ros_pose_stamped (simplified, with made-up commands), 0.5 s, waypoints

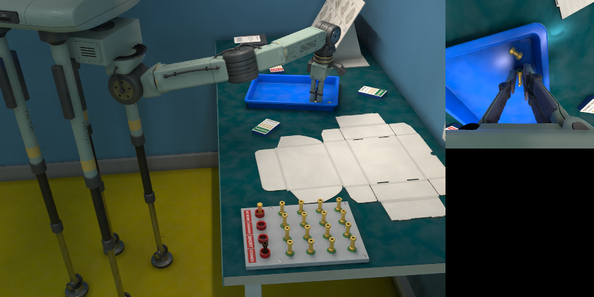R 723 394 29, -11 1 -99, -4 -100 0, 13. Base. Camera 1121 -1182 839, -38 76 -53, 91 41 -7
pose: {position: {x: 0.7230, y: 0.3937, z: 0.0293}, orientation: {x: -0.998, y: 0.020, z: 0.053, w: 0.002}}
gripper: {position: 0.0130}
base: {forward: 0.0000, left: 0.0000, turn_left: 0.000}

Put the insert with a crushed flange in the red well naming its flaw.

pose: {position: {x: 0.7215, y: 0.3947, z: 0.0242}, orientation: {x: -0.996, y: 0.068, z: 0.052, w: 0.004}}
gripper: {position: 0.0232}
